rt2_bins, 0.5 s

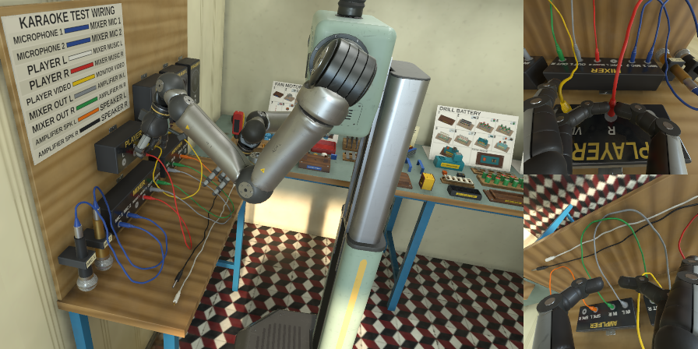R 359 -138 154, 38 -17 -91, 41 91 0, 18, tips 0 -19 129, 23 100 131, 0 17 130, -23 102 129. L 583 37 303, 37 1 -93, 11 99 5, 5, tips 0 14 130, 23 -77 145, 0 -9 132, -23 -77 145. Base. Camera 174 1013 821, 4 -88 -48, -99 -10 9

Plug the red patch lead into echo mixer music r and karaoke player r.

0 128 128 128 128 128 128 218 128 128 128 128 128 128 128 128 128 128 128 128 134 128 129 128 127 120 255 128 128 128 128 128 128 128 128 128 128 128 128 128 128 128
